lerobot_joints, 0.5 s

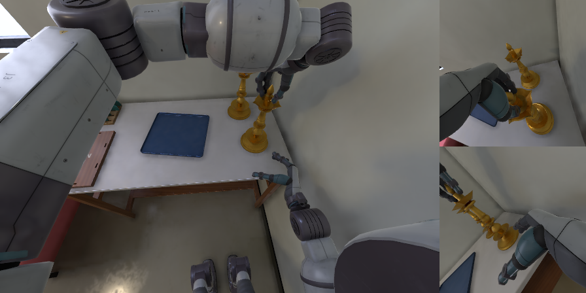R joints -22 8 8 140 4 -27 88, 438 -248 89, 75 57 -35, 58 -81 -8, 119, tips 21 -14 152, 30 130 154, 6 130 155. L joints 115 -2 -91 95 62 -105 116, 625 -262 303, -1 -1 -100, -92 -39 1, 34, tips 22 -31 153, 33 -85 154, 9 -85 155. Torso joints 495. Camera 177 -10 650, 56 -8 -82, -13 -99 0
{"right_j1.pos": -22.1, "right_j2.pos": 8.1, "right_j3.pos": 8.0, "right_j4.pos": 140.3, "right_j5.pos": 4.4, "right_j6.pos": -27.0, "right_j7.pos": 88.3, "right_grip.pos": 100, "right_thumb_x.pos": 21.3, "right_thumb_y.pos": -13.6, "right_thumb_z.pos": 151.9, "right_index_x.pos": 29.9, "right_index_y.pos": 129.6, "right_index_z.pos": 153.6, "right_middle_x.pos": 5.8, "right_middle_y.pos": 130.3, "right_middle_z.pos": 154.5, "left_j1.pos": 115.4, "left_j2.pos": -2.3, "left_j3.pos": -91.4, "left_j4.pos": 94.8, "left_j5.pos": 61.8, "left_j6.pos": -105.4, "left_j7.pos": 116.4, "left_grip.pos": 28, "left_thumb_x.pos": 21.8, "left_thumb_y.pos": -30.8, "left_thumb_z.pos": 152.8, "left_index_x.pos": 33.3, "left_index_y.pos": -84.9, "left_index_z.pos": 154.3, "left_middle_x.pos": 9.1, "left_middle_y.pos": -85.4, "left_middle_z.pos": 154.5, "t1.pos": 495.1}

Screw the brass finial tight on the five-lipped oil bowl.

{"right_j1.pos": -22.1, "right_j2.pos": 8.2, "right_j3.pos": 8.0, "right_j4.pos": 140.6, "right_j5.pos": 4.4, "right_j6.pos": -27.1, "right_j7.pos": 88.4, "right_grip.pos": 100, "right_thumb_x.pos": 21.2, "right_thumb_y.pos": -13.5, "right_thumb_z.pos": 151.9, "right_index_x.pos": 30.0, "right_index_y.pos": 129.5, "right_index_z.pos": 153.6, "right_middle_x.pos": 5.7, "right_middle_y.pos": 130.2, "right_middle_z.pos": 154.5, "left_j1.pos": 118.8, "left_j2.pos": -9.8, "left_j3.pos": -95.0, "left_j4.pos": 82.1, "left_j5.pos": 76.4, "left_j6.pos": -115.7, "left_j7.pos": 141.8, "left_grip.pos": 29, "left_thumb_x.pos": 21.6, "left_thumb_y.pos": -30.5, "left_thumb_z.pos": 153.0, "left_index_x.pos": 33.4, "left_index_y.pos": -85.3, "left_index_z.pos": 154.5, "left_middle_x.pos": 9.1, "left_middle_y.pos": -85.6, "left_middle_z.pos": 154.5, "t1.pos": 494.0}
